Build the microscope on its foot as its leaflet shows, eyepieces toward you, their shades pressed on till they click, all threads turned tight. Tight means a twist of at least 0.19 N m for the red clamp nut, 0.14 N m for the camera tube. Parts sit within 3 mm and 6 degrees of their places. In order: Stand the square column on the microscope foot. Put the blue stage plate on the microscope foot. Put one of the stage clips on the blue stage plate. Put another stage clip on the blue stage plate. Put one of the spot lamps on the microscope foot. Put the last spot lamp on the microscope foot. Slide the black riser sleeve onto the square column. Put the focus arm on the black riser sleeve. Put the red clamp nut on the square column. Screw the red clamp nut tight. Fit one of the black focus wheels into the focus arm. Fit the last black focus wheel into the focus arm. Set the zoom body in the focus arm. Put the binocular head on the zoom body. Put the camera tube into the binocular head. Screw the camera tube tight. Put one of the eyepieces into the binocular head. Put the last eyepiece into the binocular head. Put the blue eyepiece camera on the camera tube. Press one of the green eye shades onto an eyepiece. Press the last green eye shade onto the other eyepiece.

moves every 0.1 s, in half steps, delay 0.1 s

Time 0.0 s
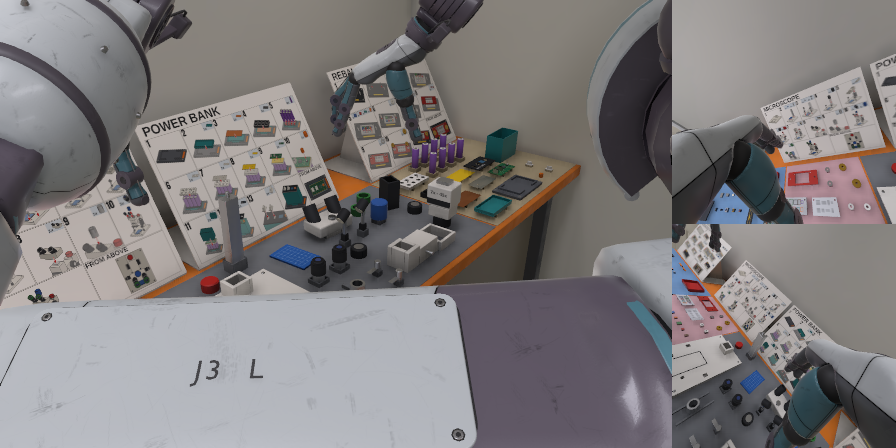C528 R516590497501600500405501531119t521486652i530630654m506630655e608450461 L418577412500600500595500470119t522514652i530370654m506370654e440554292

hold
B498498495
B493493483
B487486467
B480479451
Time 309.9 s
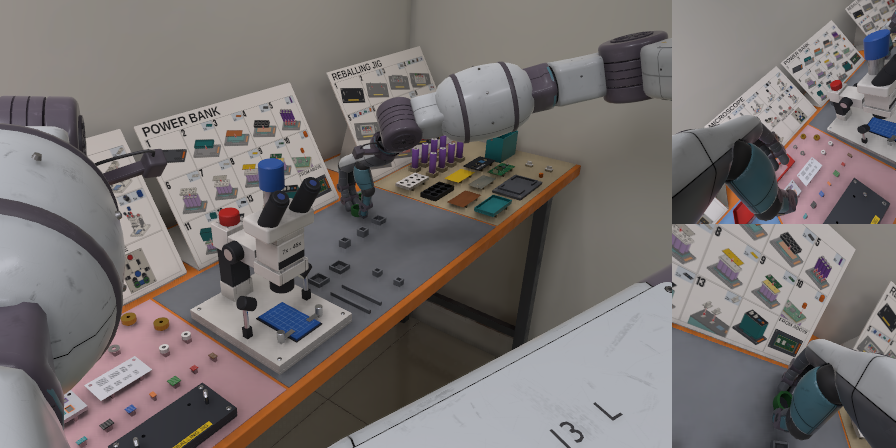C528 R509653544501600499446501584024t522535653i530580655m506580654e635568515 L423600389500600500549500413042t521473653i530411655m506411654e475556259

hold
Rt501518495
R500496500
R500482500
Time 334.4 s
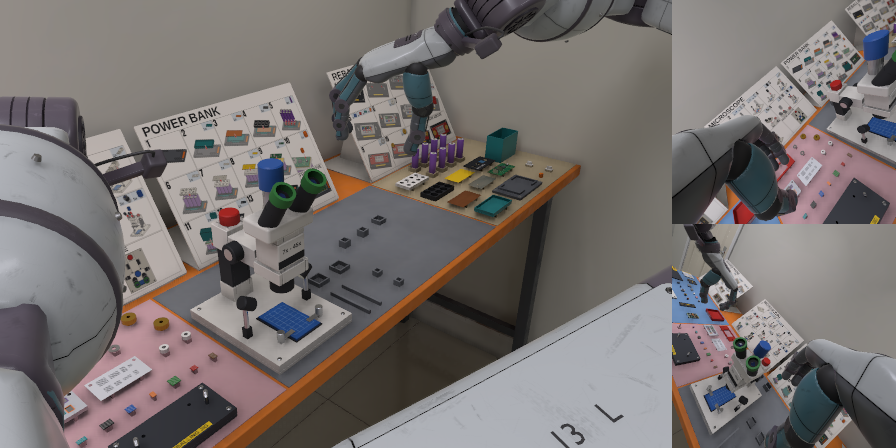C528 R515577453487598513405484525083t521506653i530610655m506610655e634534517 L423600389500600500549500413042t521473653i530411655m506411654e475556259

R564528572484502482500e594516504
R543542550490502485500e563516502
R524552527493502490500
R510548510
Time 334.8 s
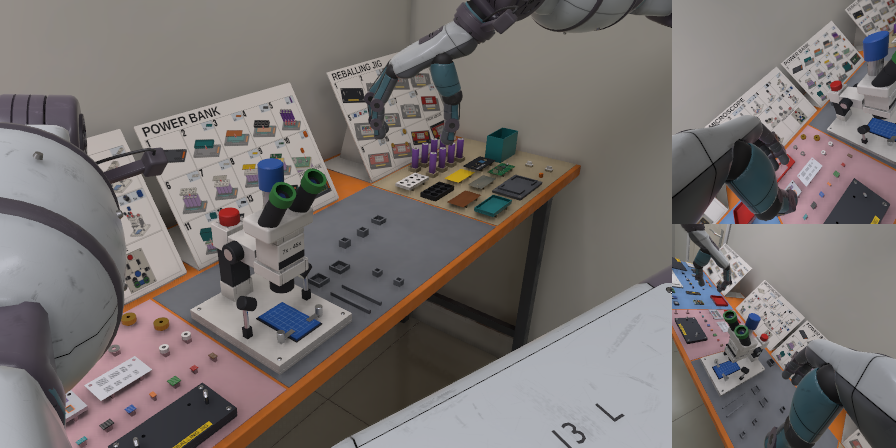C528 R529582467498600501404498528085t521505653i530611655m506611655e654537518 L423600389500600500549500413042t521473653i530411655m506411654e475556259

R502534503
R501516502
hold
hold
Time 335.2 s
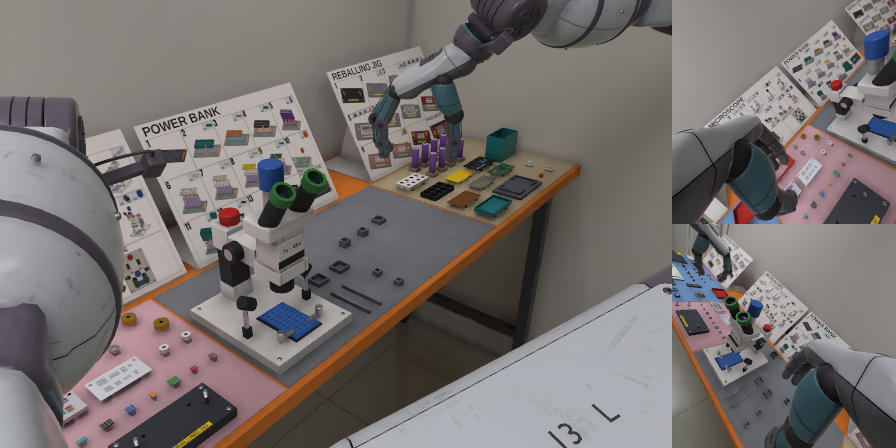C528 R530589468500600500404501528085t521505653i530611655m506611655e656540518 L423600389500600500549500413042t521473653i530411655m506411654e475556259

hold
hold
hold
hold
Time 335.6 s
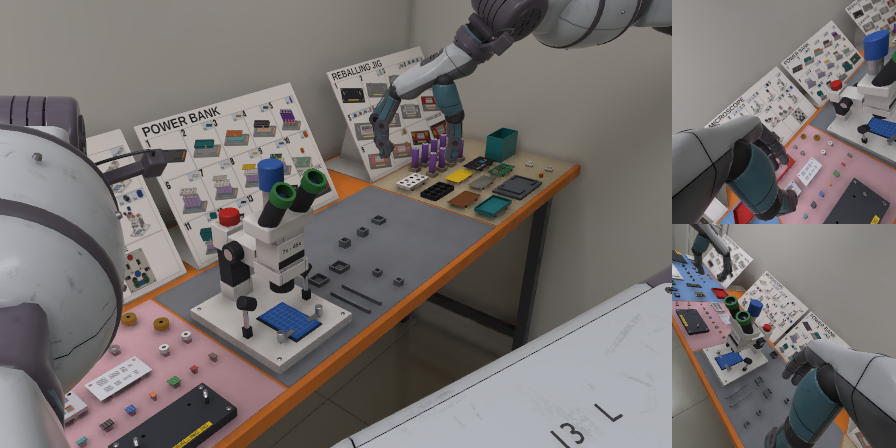C528 R530589468501600500404501529085t521505653i530611655m506611655e656540518 L423600389500600500549500413042t521473653i530411655m506411654e475556259

hold
hold
hold
hold
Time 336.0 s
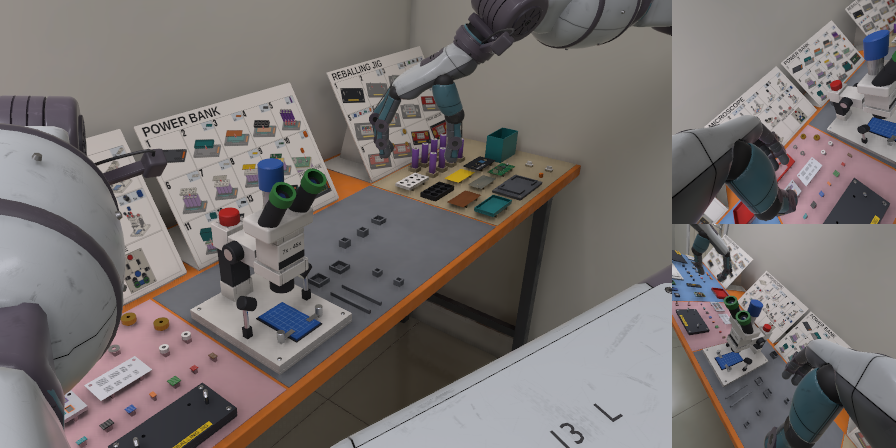C528 R530589468501600500404501529085t521505653i530611655m506611655e656540518 L423600389500600500549500413042t521473653i530411655m506411654e475556259

done
